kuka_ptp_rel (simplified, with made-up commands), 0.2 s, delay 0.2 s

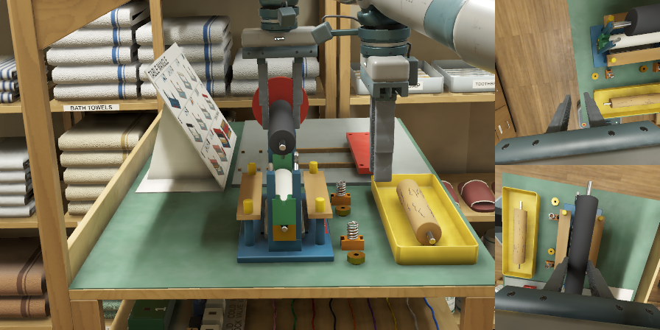R joints 96 10 -86 67 93 -97 -36, 710 -15 196, 0 0 -100, 100 6 0, 43. L joints 95 46 -83 113 97 -98 71, 553 234 189, 0 0 -100, 7 -100 0, 32. Torso joints 652. Base. Camera 639 1187 504, 11 -95 -31, -99 -10 -4

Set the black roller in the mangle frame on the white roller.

R: PTP_REL {A1 -1.95, A2 0.29, A3 -0.45, A4 0.74, A5 -1.43, A6 1.46, A7 0.28}
R: GRIP(33.3)
